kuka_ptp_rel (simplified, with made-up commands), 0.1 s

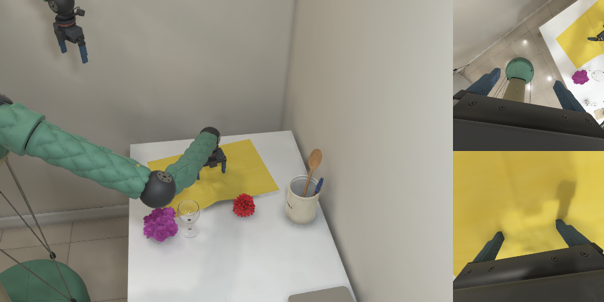R joints 40 54 -61 80 65 -72 -35, 761 -515 13, 0 0 -100, 85 -53 0, 107. L joints 140 15 -128 125 -53 52 -100, 541 -43 537, 0 0 -100, 0 -100 0, 110. Torso joints 857. Camera -341 -1418 1446, 59 44 -67, 60 -80 1

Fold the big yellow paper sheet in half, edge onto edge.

R: PTP_REL {A1 0.08, A2 0.23, A3 0.09, A4 0.51, A5 0.05, A6 -0.28, A7 0.24}
R: GRIP(108.1)
